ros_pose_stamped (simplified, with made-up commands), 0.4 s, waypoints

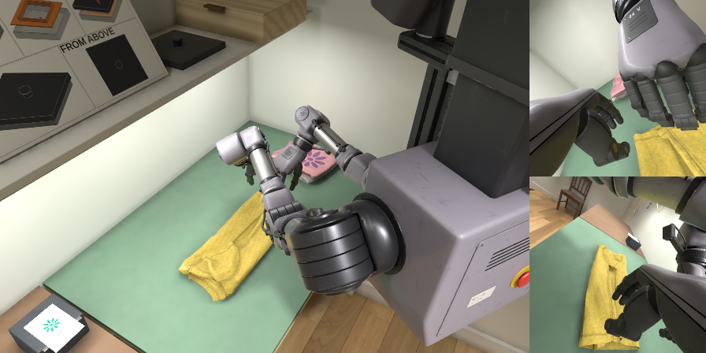R 594 -23 102, -2 9 -100, -22 97 10, 33, tips 15 23 125, 23 71 125, 5 71 125, -13 71 122, -33 72 109. L 691 41 104, 7 -8 -99, -68 73 -11, 31, tips 15 -24 124, 23 -70 125, 5 -70 125, -13 -71 122, -33 -71 110. Base. Camera -287 493 938, 71 -35 -61, -44 -90 1
right_pose: {position: {x: 0.5942, y: -0.0232, z: 0.1016}, orientation: {x: 0.111, y: -0.993, z: -0.049, w: 0.007}}
right_gripper: {position: 0.0329}
right_thumb: {thumb_x: 0.0154, thumb_y: 0.0230, thumb_z: 0.1247}
right_index: {index_x: 0.0226, index_y: 0.0710, index_z: 0.1253}
right_middle: {middle_x: 0.0050, middle_y: 0.0709, middle_z: 0.1252}
right_ring: {ring_x: -0.0129, ring_y: 0.0708, ring_z: 0.1216}
right_little: {little_x: -0.0333, little_y: 0.0718, little_z: 0.1095}
left_pose: {position: {x: 0.6913, y: 0.0409, z: 0.1040}, orientation: {x: -0.364, y: 0.930, z: -0.051, w: 0.019}}
left_gripper: {position: 0.0311}
left_thumb: {thumb_x: 0.0146, thumb_y: -0.0239, thumb_z: 0.1237}
left_index: {index_x: 0.0225, index_y: -0.0700, index_z: 0.1252}
left_middle: {middle_x: 0.0050, middle_y: -0.0700, middle_z: 0.1248}
left_ring: {ring_x: -0.0129, ring_y: -0.0709, ring_z: 0.1218}
left_little: {little_x: -0.0331, little_y: -0.0713, little_z: 0.1097}
base: {forward: 0.0000, left: 0.0000, turn_left: 0.000}

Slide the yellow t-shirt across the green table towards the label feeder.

right_pose: {position: {x: 0.5951, y: -0.0300, z: 0.0521}, orientation: {x: 0.108, y: -0.994, z: -0.023, w: 0.002}}
right_thumb: {thumb_x: 0.0153, thumb_y: 0.0225, thumb_z: 0.1247}
right_index: {index_x: 0.0227, index_y: 0.0709, index_z: 0.1253}
right_middle: {middle_x: 0.0050, middle_y: 0.0707, middle_z: 0.1252}
right_ring: {ring_x: -0.0130, ring_y: 0.0707, ring_z: 0.1216}
right_little: {little_x: -0.0334, little_y: 0.0716, little_z: 0.1095}
left_pose: {position: {x: 0.6907, y: 0.0349, z: 0.0521}, orientation: {x: -0.361, y: 0.932, z: -0.020, w: 0.008}}
left_gripper: {position: 0.0314}
left_thumb: {thumb_x: 0.0147, thumb_y: -0.0237, thumb_z: 0.1237}
left_index: {index_x: 0.0225, index_y: -0.0701, index_z: 0.1252}
left_middle: {middle_x: 0.0050, middle_y: -0.0701, middle_z: 0.1248}
left_ring: {ring_x: -0.0128, ring_y: -0.0710, ring_z: 0.1217}
left_little: {little_x: -0.0328, little_y: -0.0707, little_z: 0.1097}
base: {forward: 0.0002, left: -0.0001, turn_left: 0.000}
